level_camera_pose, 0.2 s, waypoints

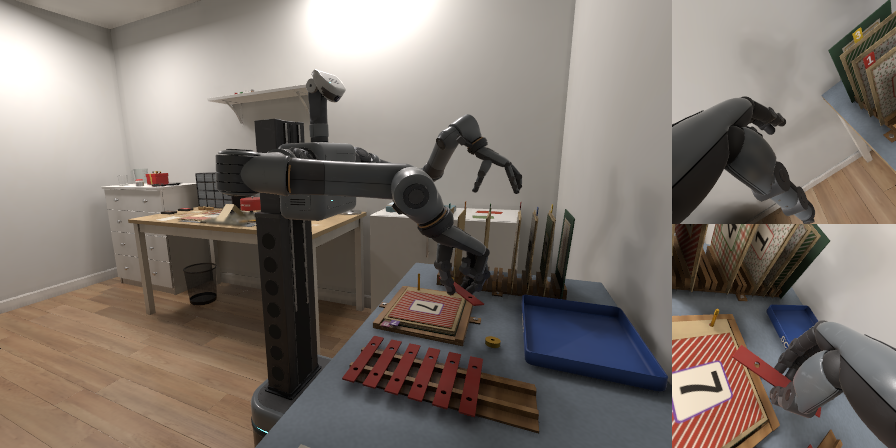R 233 257 640, 0 100 0, 99 0 16, 15, tips 17 30 123, 25 62 124, 6 62 124, -14 42 56. L 503 115 1097, 0 100 0, -89 0 46, 96, tips 17 13 122, 29 -106 123, 6 -107 125, -18 -107 121. Base. Camera 348, -1 19 98, 100 3 0
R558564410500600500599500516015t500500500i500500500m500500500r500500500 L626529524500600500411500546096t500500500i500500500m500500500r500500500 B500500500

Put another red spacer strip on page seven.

R559564422500600500595500533001t502511497i500494498m500494498r500500501
